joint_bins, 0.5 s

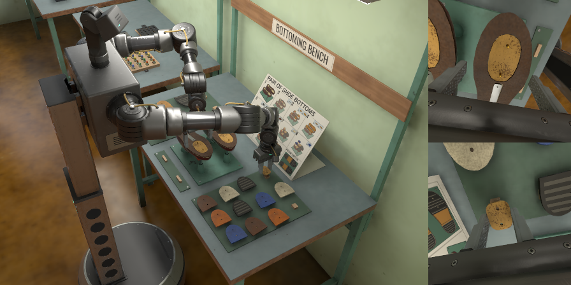R joints 86 19 -124 64 -56 11 47, 613 -265 40, 0 0 -100, -100 -5 0, 37. L joints 97 -15 -107 99 -70 4 -64, 377 -87 163, 0 0 -100, -100 -4 0, 105. Torso joints 836. Base. Camera -173 -1308 1315, 34 67 -66, 89 -45 0

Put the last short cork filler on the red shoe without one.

164 129 149 192 98 123 178 84 130 187 121 188 129 110 125 244 127 128 128 128
